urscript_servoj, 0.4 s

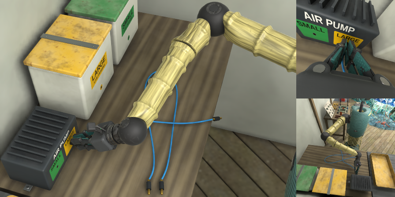R joints 91 19 75 104 30 71 95, 839 123 869, 81 11 -57, 14 -99 0, 7. Torso joints 573. Base. Camera 302 725 1933, 29 -61 -74, -90 -43 0
servoj([1.5964, 0.3377, 1.3067, 1.8146, 0.5286, 1.2431, 1.6531])
rq_move(240)
set_torso([0.573])
set_base([0.000, 0.000, 0.0000])

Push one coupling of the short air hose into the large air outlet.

servoj([1.5980, 0.3366, 1.3072, 1.8139, 0.5402, 1.2438, 1.6477])
rq_move(183)
set_base([0.000, 0.000, -0.0004])
